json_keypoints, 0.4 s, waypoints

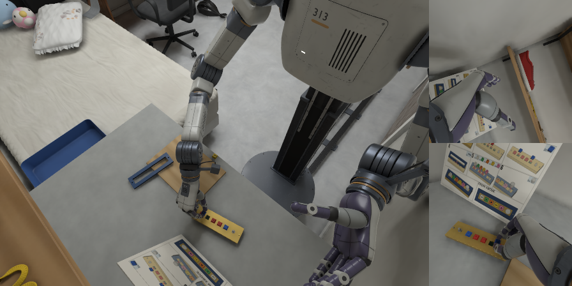R 530 -69 833, -9 40 -91, 97 24 1, 3, tips 15 33 124, 16 58 125, 6 44 68, -10 41 60, -21 41 55. L 525 191 1257, 79 -59 14, -61 -75 26, 96, tips 15 12 123, 21 -106 124, 4 -106 125, -13 -107 122, -28 -104 102. Base. Camera 652 135 1642, -37 -38 -85, -68 73 -3
{"right": {"points": [541.4, -116.4, 942.3, 519.1, -71.8, 832.6, 541.1, -66.2, 832.7], "thumb": [15.5, 33.0, 124.2], "index": [15.8, 57.7, 125.4], "middle": [6.1, 43.7, 68.1], "ring": [-10.0, 41.4, 60.2], "little": [-21.2, 40.6, 54.5]}, "left": {"points": [430.3, 262.5, 1240.1, 490.3, 147.9, 1272.2, 560.7, 234.9, 1241.6], "thumb": [15.0, 12.0, 123.1], "index": [21.1, -105.6, 124.2], "middle": [4.0, -106.2, 125.3], "ring": [-12.6, -106.9, 121.5], "little": [-28.2, -104.4, 102.2]}, "base": [0.0, 0.0, 0.000]}

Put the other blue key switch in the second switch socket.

{"right": {"points": [538.9, -104.4, 938.8, 517.9, -59.4, 829.1, 537.3, -54.6, 829.2], "thumb": [15.7, 37.6, 123.2], "index": [16.0, 53.8, 124.2], "middle": [5.9, 43.8, 68.4], "ring": [-10.1, 41.4, 60.3], "little": [-20.7, 40.6, 54.7]}, "left": {"points": [430.3, 262.5, 1240.1, 490.3, 147.9, 1272.2, 560.7, 234.9, 1241.7]}, "base": [-0.1, 0.0, 0.000]}
